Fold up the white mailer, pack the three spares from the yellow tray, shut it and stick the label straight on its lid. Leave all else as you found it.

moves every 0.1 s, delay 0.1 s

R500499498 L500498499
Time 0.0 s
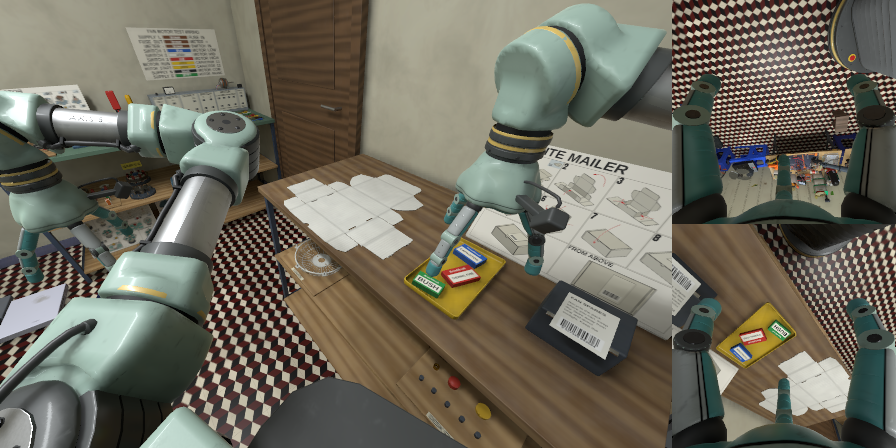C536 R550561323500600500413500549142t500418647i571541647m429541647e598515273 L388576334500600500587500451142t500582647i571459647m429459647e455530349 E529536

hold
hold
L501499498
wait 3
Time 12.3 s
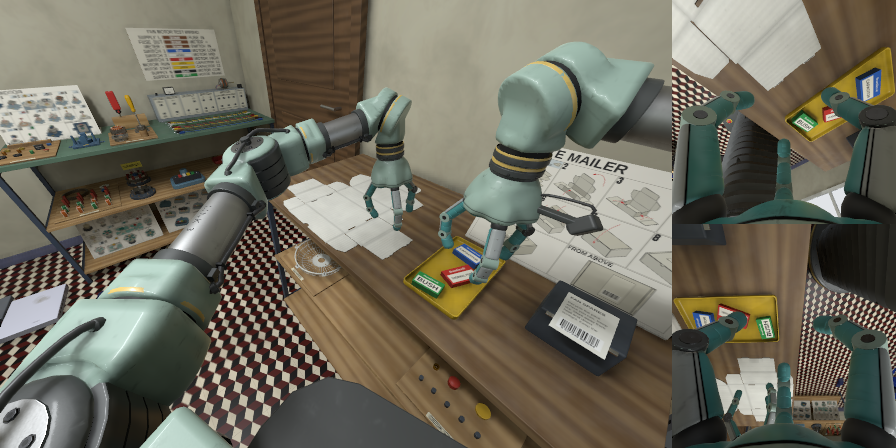C536 R555568326500600500402500479077t500448647i538522645m462522645e600517272 L533584379515598491585491551074t500552647i536479644m464479644e464540350 E529536

R506508501500476500500t500503499i498499499m502499499 Lt500489495i490505491m510505491
R507508501500476500500t500508499i487493496m513493496 Lt500488492i496502495m504502495
R507507501500476500500t500503499i500500499m500500499 Lt500488490i497502499m503502499
R507507502500476500500t500505497 Lt500488490
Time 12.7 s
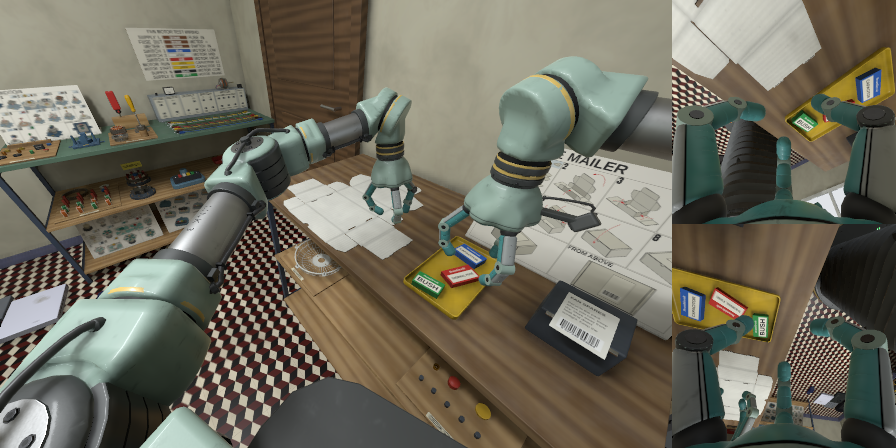C536 R557571327500600500410500456066t500454646i533519643m467519643e601518272 L533584379515598491585491552051t500540642i526485633m474485633e464540350 E529536

R507507502501476500500t500510498i494497498m506496498 Lt500490497i492505496m508505496
R507508502501476500500t500501498i503501500m497501500 Lt500504503i499500500m501500500
R507508501500476500500 Lt500503500
R506507502500476500500 Lt500500497
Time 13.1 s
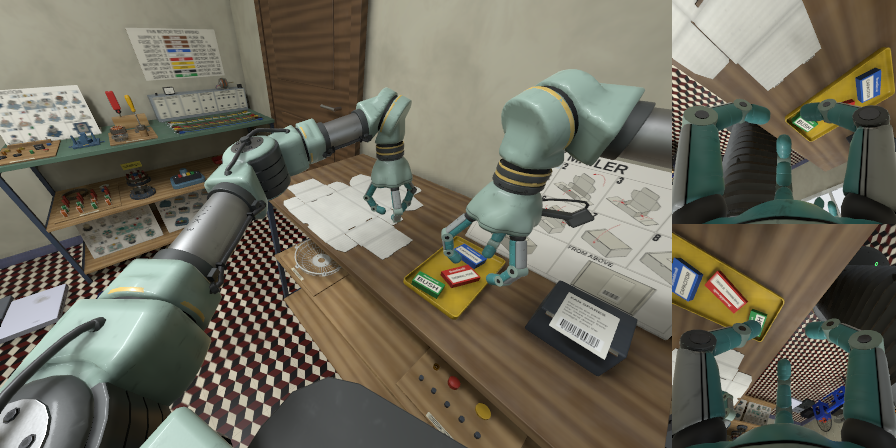C536 R560574328500600500428500430058t500462644i531518642m469518642e602519271 L533584379515598491585491552039t500532637i522487632m478487632e464540350 E529536

R506507502500476500500 Lt500496496
R506507502500476500500 Lt500498498i497502498m503502498
R507508501500476500500 Lt500493496i488507493m512507493
R507507501500476500500 Lt500498500i501500500m499500500
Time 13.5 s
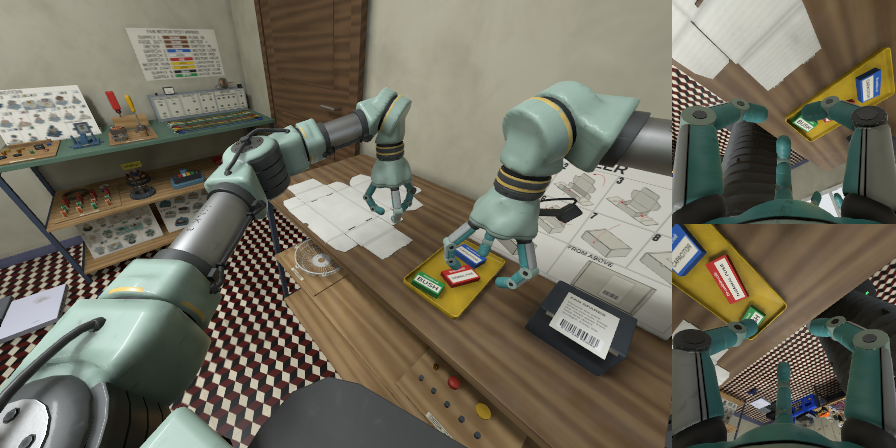C536 R562577329500600500450500413066t500459643i536520643m465520643e602520271 L533584379515598491585491552038t500529633i522487632m478487632e464540350 E529536

R507507501500476500500
R507507502500476500500
R506508502500476500500
R506508502500476500500
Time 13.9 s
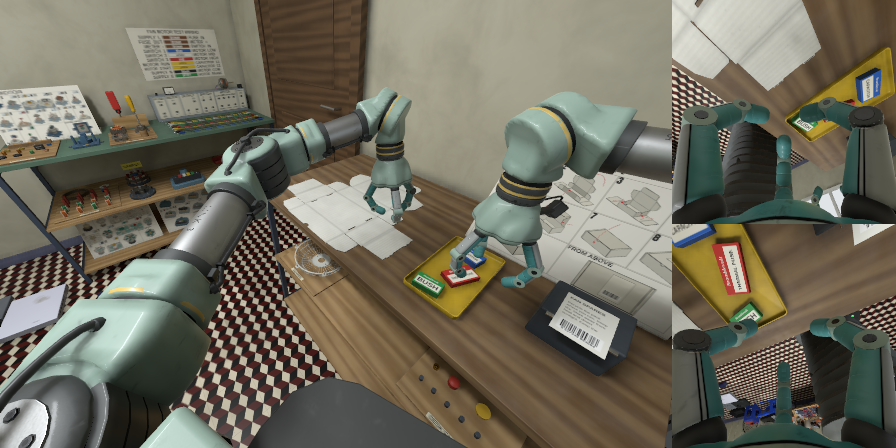C536 R564580330500600499476500403066t500459643i536520643m464520643e603521271 L533584379515598491585491552039t500527633i524486632m476487632e464540350 E529536

R506507501501477500500
R505504501501483500500
hold
R501500499
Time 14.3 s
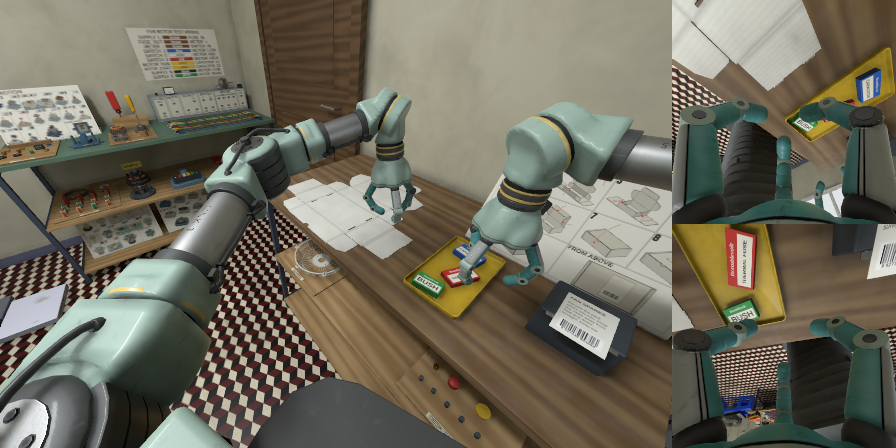C536 R566582331500600500498500400066t500459643i536520643m464520643e604522271 L533584379515598491585491552039t500527633i524486632m476486632e464540350 E529536

hold
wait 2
R500498498
R500497497 L499499499
hold
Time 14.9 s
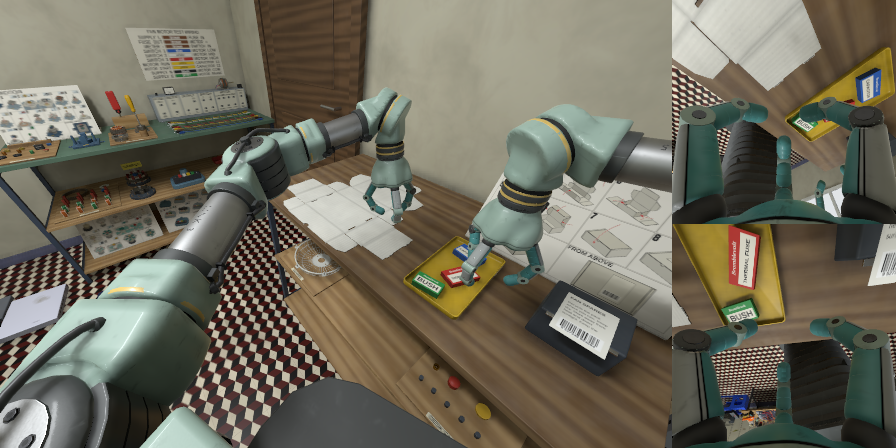C536 R566583331500600500501500400066t500459643i536520643m464520643e604522271 L533584379515598491585491552039t500527633i524486632m476486632e464540350 E529536

hold
hold
hold
B500502499
B502506498
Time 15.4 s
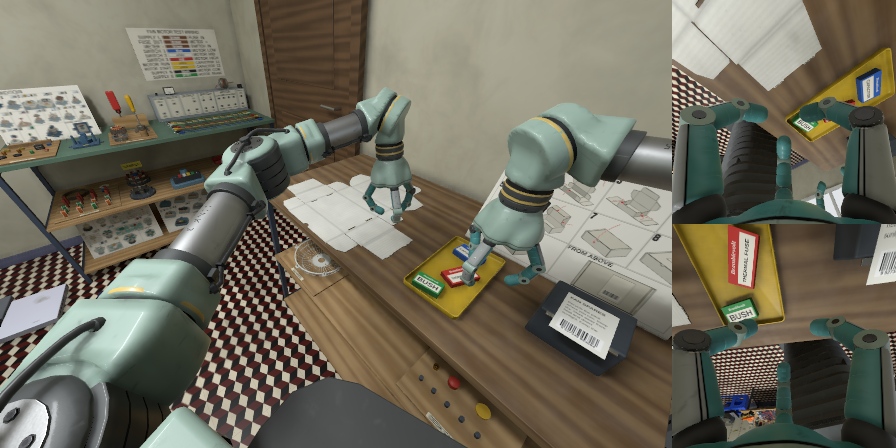C536 R566582330500600500501500400066t500459643i536520643m464520643e604522271 L533584379515598491585491551039t500527633i524486632m476486632e464540350 E529536

B504513496
B505520493
B507527490
B509533488
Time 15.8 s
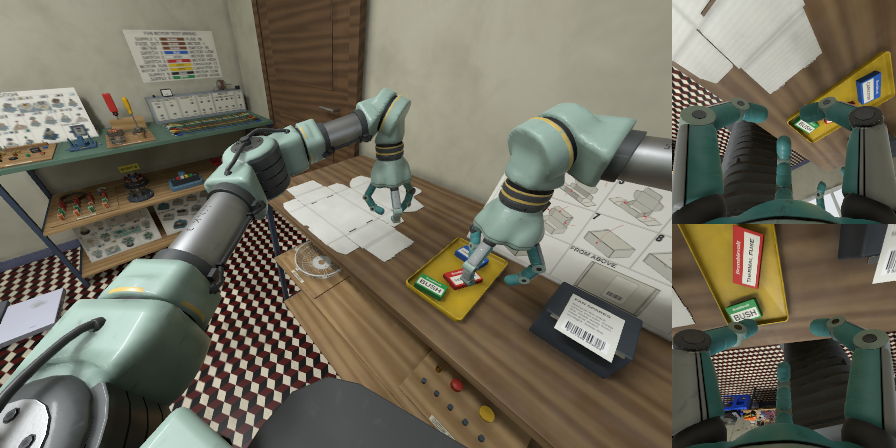C536 R566582331500600500501500400066t500459643i536520643m464520643e603522271 L533584380515599492585492551039t500527633i524486632m476486632e463540350 E529536

B511539486
B512545484
B513550482
B515555481
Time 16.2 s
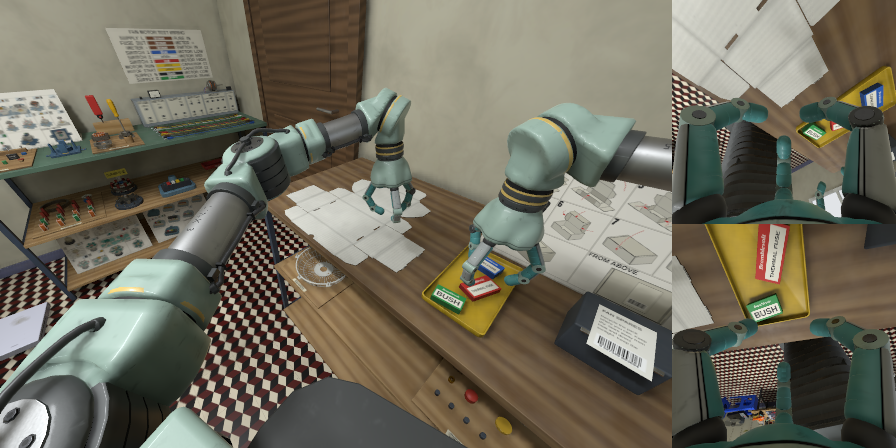C536 R566582331500600500501500400066t500459643i536520643m464520643e602522272 L533584380515599492585492552039t500527633i524486632m476486632e462540352 E529536

B516559479
R498499500 B517562478
B518565477
B519568476
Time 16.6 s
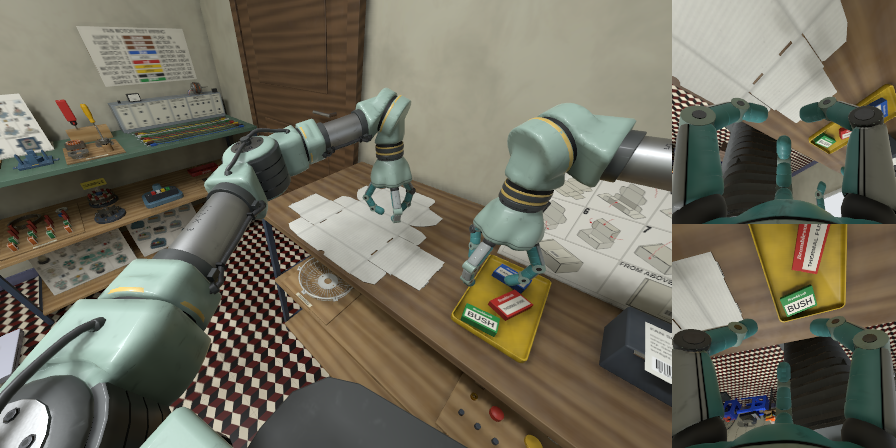C536 R566582331500600500501500400066t500459643i536520643m464520643e602522273 L533584380515599492585491552040t500527633i524486632m476486632e462540353 E529536

B519569475
B519570475
B520570475
B520569475
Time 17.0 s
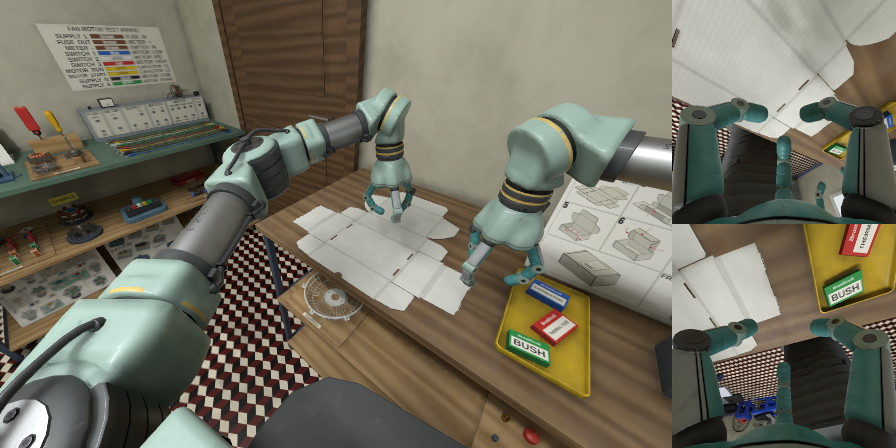C536 R566582331500600500501500400066t500459643i536520643m464520643e602522273 L533584379515598491585491551040t500527633i524486632m476486632e462540353 E529536

B519568476
B518566477
B518564478
B517561478
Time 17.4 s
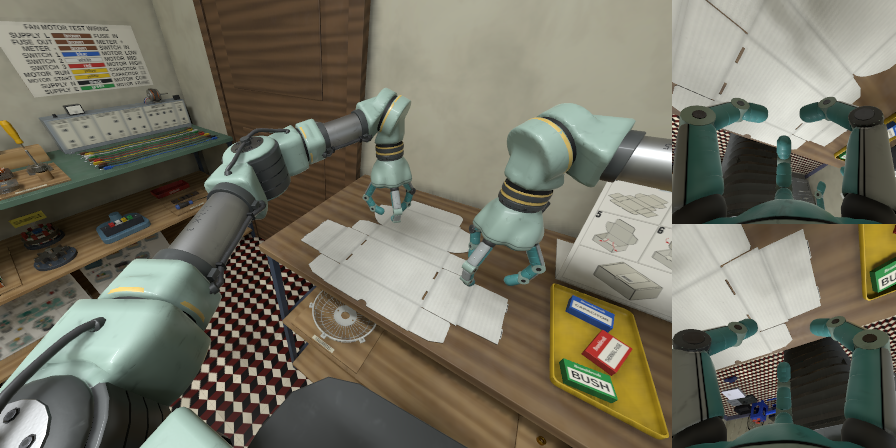C536 R566582330500600500501500400066t500459643i536520643m464520643e602522272 L533584379515598491585491551040t500527633i524486632m476486632e463540352 E529536

B515557480
B514552482
B513547483
B511541485
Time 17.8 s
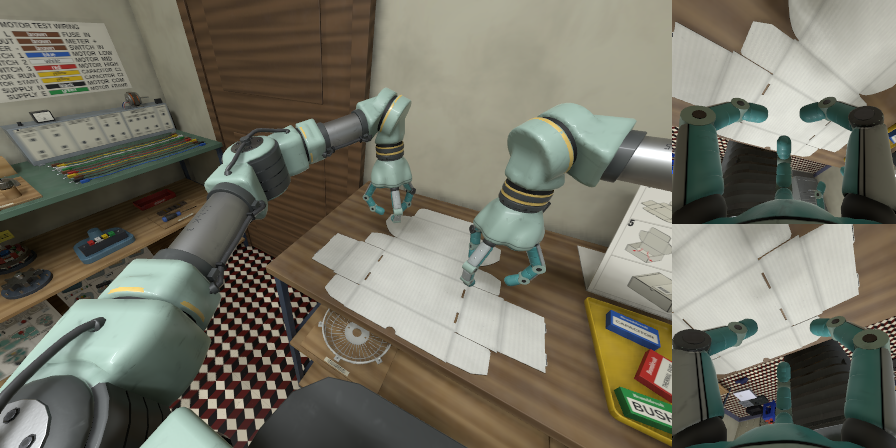C536 R566582330500600500501500400066t500459643i536520643m464520643e603522271 L533584379515598491585491552040t500527633i524486632m476486632e464540351 E529536

B509535487
B508529490
B506523492
B504517494
